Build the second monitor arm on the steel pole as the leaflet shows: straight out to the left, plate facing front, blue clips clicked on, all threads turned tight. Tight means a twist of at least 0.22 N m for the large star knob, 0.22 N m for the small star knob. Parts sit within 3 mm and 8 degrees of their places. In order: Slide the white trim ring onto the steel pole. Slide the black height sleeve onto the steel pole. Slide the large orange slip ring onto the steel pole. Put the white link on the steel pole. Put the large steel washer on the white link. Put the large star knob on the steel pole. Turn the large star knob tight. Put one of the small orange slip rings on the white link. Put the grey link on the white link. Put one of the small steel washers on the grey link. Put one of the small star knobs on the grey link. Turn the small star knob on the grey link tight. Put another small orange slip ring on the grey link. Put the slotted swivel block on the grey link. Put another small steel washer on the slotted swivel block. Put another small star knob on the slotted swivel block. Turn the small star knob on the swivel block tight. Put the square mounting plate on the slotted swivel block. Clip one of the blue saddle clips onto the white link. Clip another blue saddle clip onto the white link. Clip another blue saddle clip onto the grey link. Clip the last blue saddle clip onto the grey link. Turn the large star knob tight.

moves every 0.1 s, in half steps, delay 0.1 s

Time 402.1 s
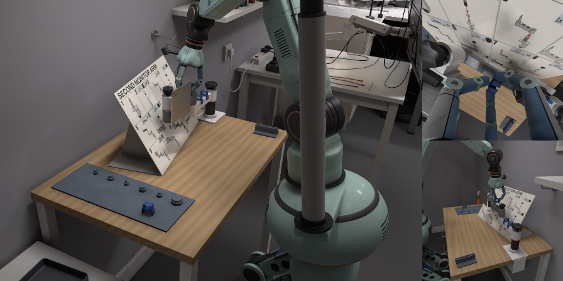C529 R481636586479597492540516590020t500486642i518504644m480506645e539535529

Rm514498495
hold
Ri487498495m513498495
Rt500499500i488499495m512498495
Rt500498501i489499496m512499496
Ri489500496m511499496
R500500500502500499500i489499496
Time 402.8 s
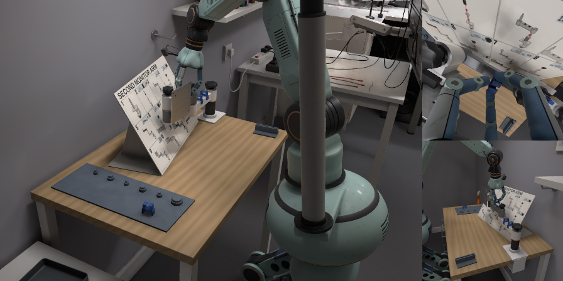C529 R481636586479597492540516590020t500485642i518504644m480506645e539535529

R499498502509502498500m512499496
R501498502515504500500m511499496
R501498502516504501500i489500496
R501498502517502499500
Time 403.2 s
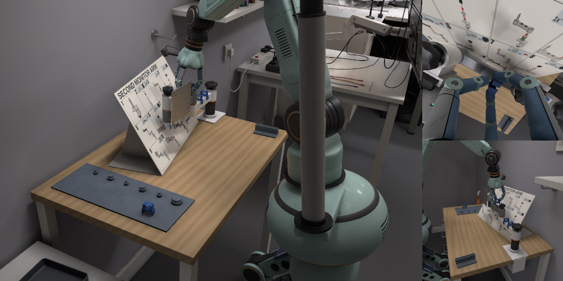C529 R481636587479598500542509590020t500485643i518504644m480506645e540534527

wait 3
Ri490500496
hold
hold
R500502500
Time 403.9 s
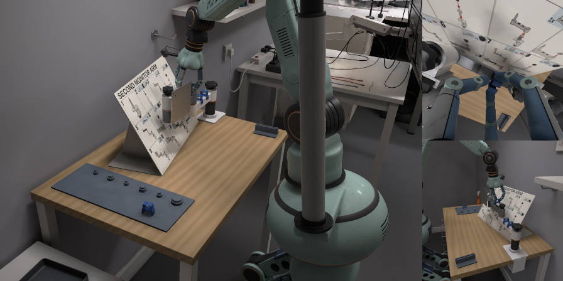C529 R481636588479598506543504590020t500485643i518505644m480506645e541533524

R501504502497502497500i489499496
R503508503494504492500
R501510502494504492500
R500510500496504493500
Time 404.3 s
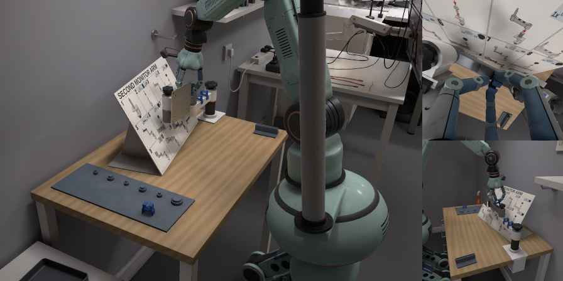C529 R481637588484599503545505589020t500485643i518505644m480506645e539534527

R500510500
R500510500
R498508501
R495504503498500499500
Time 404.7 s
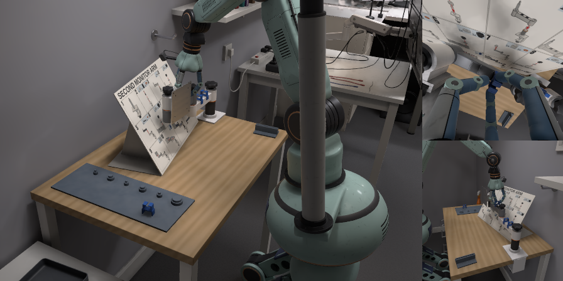C529 R481639588486599502546505589020t500485643i518505644m480506645e538535528

R495502503497500495500
R495500503495500490500
R493500502493500488500
R495502503493500488500
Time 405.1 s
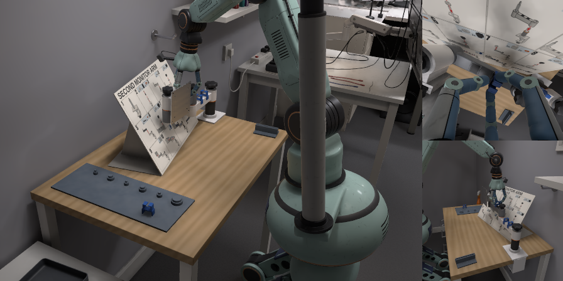C529 R480639588491600499546505589021t500485643i518505645m480506645e536537529

R495502503495500488500
R497502503495500490500
R498504501
R500506500
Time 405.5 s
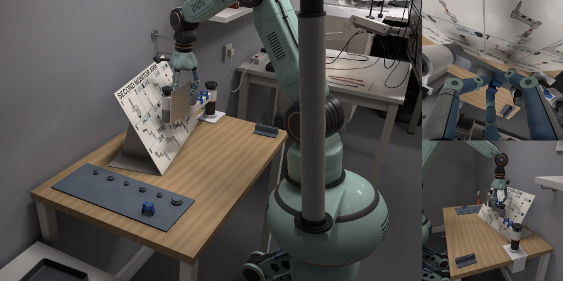C529 R480640589499600495546505588021t500485643i518505645m480506645e532540533

R501504498
hold
hold
R500500500501500498500
hold
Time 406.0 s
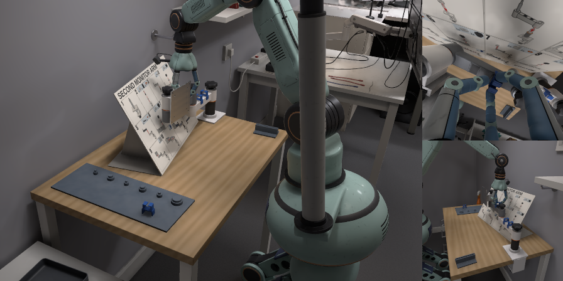C529 R480640589499600495546505588021t500485643i518505645m480506645e532541533

R500500500500500500500
hold
hold
R500504500
R500510500
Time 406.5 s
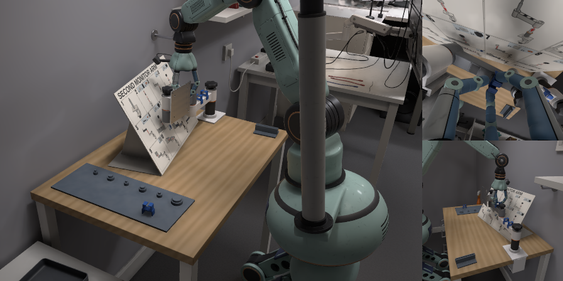C529 R480640589499600495547505588021t500485643i518505645m480506645e532541533

R500514500
R500516500
R500518500
R500522500500500500500
